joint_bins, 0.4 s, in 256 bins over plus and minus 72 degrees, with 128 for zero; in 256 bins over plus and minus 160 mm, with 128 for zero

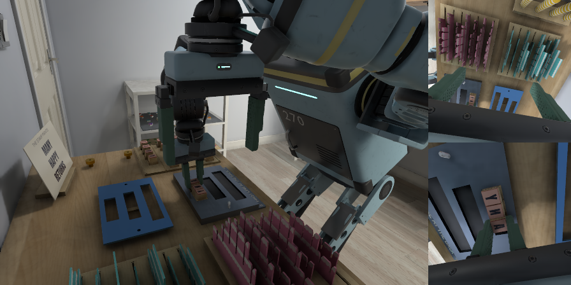R joints 136 5 -112 83 -68 74 -16, 505 19 32, -8 -1 -100, 100 -6 -8, 23. L joints 142 37 -86 69 99 -111 121, 596 294 255, 0 1 -100, 100 -5 0, 110. Torso joints 331. Base. Camera 752 587 398, -44 -82 -38, -89 46 3

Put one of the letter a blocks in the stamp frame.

130 128 125 134 121 123 135 88 128 128 128 128 128 128 128 255 128 128 128 128
